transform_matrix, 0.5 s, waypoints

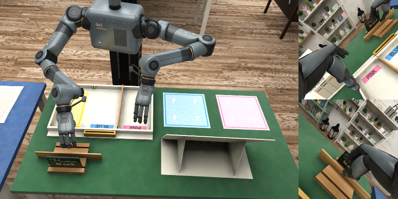R 714 -3 908, 25 9 -96, 87 40 27, 24, tips 17 26 123, 25 67 125, 6 67 125, -14 67 121. L 518 260 974, 0 1 -100, -100 0 0, 96, tips 17 13 122, 29 -106 123, 6 -107 125, -18 -107 121. Base. Camera 1202 413 1825, -66 -11 -74, -21 98 4
right matrix: -0.415 0.874 0.252 0.714 0.910 0.404 0.094 -0.003 -0.019 0.268 -0.963 0.908; gripper: 0.024; thumb: 0.017 0.026 0.123; index: 0.025 0.067 0.125; middle: 0.006 0.067 0.125; ring: -0.014 0.067 0.121
left matrix: 0.003 -1.000 -0.005 0.518 -1.000 -0.003 0.006 0.260 -0.006 0.005 -1.000 0.974; gripper: 0.096; thumb: 0.017 0.013 0.122; index: 0.029 -0.106 0.123; middle: 0.006 -0.107 0.125; ring: -0.018 -0.107 0.121
base: 0.000 0.000 0.000

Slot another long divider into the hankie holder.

right matrix: -0.286 0.917 0.279 0.743 0.958 0.276 0.075 -0.015 -0.008 0.288 -0.957 0.897; thumb: 0.017 0.027 0.124; index: 0.025 0.067 0.124
